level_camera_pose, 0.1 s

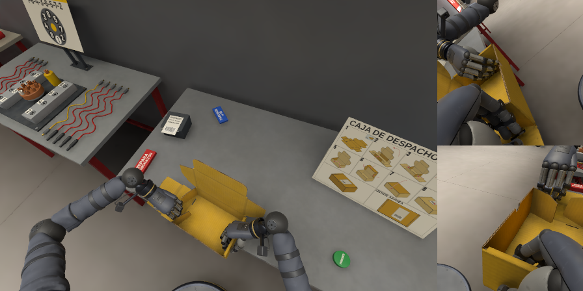R -33 870 122, -30 86 -42, -90 -11 42, 6, tips 15 36 124, 21 58 125, 4 57 124, -12 58 121, -27 58 109. L -258 849 245, 12 99 -7, -84 14 52, 6, tips 15 -36 123, 21 -57 125, 4 -57 125, -13 -59 122, -28 -62 110. Base. Camera 1702, -7 83 55, 100 8 0
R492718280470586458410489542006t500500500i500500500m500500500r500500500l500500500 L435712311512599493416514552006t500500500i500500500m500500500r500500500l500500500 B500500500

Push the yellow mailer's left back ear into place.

R492719280468583455410489543000t501509497i500495499 L441713308512599493416514552000t500498499i500501500
